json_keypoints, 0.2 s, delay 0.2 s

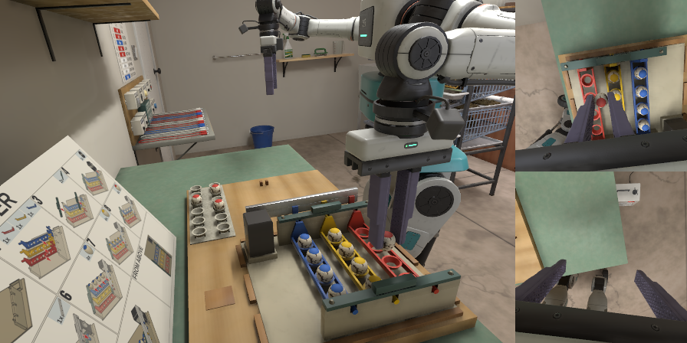R 430 -95 246, 0 0 -100, 0 -100 0, 128. L 201 586 115, 0 0 -100, 94 34 0, 25. Base. Camera 323 987 396, 15 -91 -39, -99 -13 -7
{"right": {"points": [430.2, -95.2, 366.5, 430.1, -21.1, 246.5, 430.1, -169.1, 246.4]}, "left": {"points": [200.1, 586.4, 234.5, 221.7, 593.6, 114.6, 179.6, 578.2, 114.5]}, "base": [0.0, 0.0, 0.000]}

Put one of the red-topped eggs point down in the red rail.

{"right": {"points": [430.2, -95.0, 366.7, 430.2, -21.0, 246.7, 430.2, -169.0, 246.7]}, "left": {"points": [165.6, 601.9, 186.3, 185.1, 609.0, 66.2, 145.8, 594.6, 66.3]}}
